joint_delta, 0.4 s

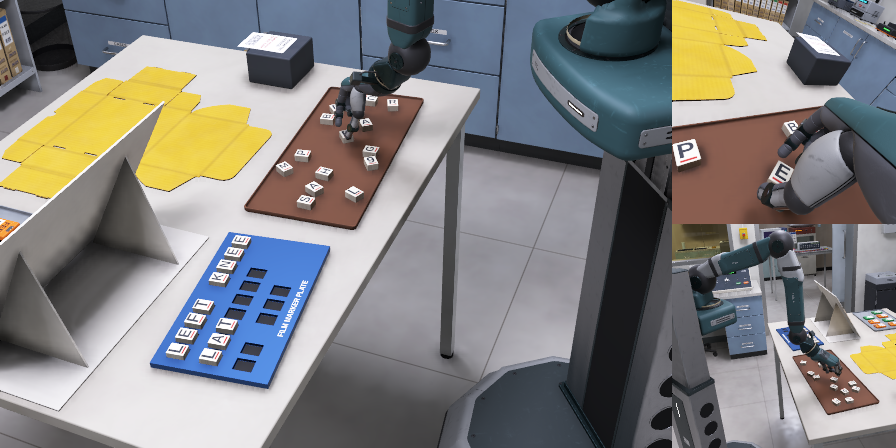R joints 57 64 114 -40 32, 365 -408 42, 35 5 -93, 14 -99 0, 21, tips 15 22 124, 15 72 125, 6 43 74. Torso joints 788. Base. Camera 689 1049 937, -16 -78 -61, -97 23 -5

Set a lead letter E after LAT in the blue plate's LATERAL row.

R516507488505498499t500500500i500500500m500500500 B500500500
